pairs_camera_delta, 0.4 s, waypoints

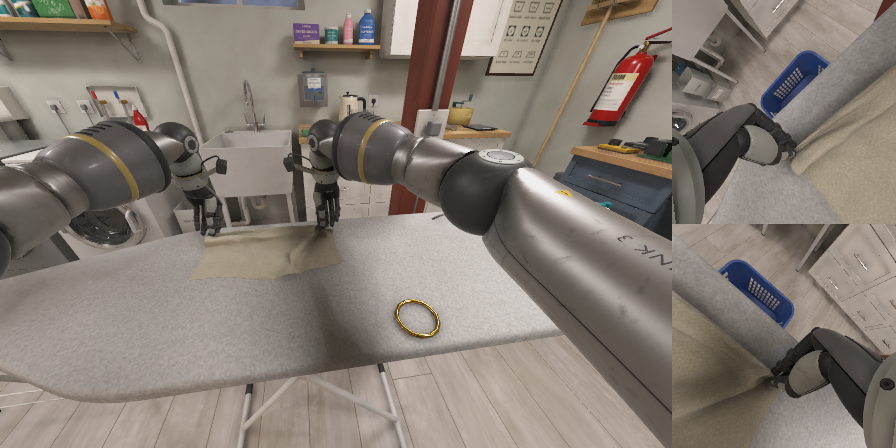R -34 0 558, 6 100 5, -10 -5 99, 0, tips 12 28 104, 19 38 104, 3 36 105, -11 38 102, -23 40 92. L -291 17 532, 6 100 4, 10 4 -99, 0, tips 13 -35 105, 19 -42 106, 5 -41 107, -10 -38 102, -23 -40 92. Camera 1200, 0 -85 -53

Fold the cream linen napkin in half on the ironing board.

R: position x=+0 y=+1 z=+0 grip=+34 thumb thumb_x=+0 thumb_y=-13 thumb_z=+1 index index_x=-1 index_y=+26 index_z=+2 middle middle_x=+0 middle_y=+25 middle_z=+1 ring ring_x=-1 ring_y=+22 ring_z=+0 little little_x=-1 little_y=+24 little_z=+1 | L: position x=+0 y=+0 z=+0 grip=+34 thumb thumb_x=+0 thumb_y=+20 thumb_z=-1 index index_x=-1 index_y=-22 index_z=-1 middle middle_x=-2 middle_y=-21 middle_z=-2 ring ring_x=+0 ring_y=-21 ring_z=+0 little little_x=-1 little_y=-23 little_z=+1
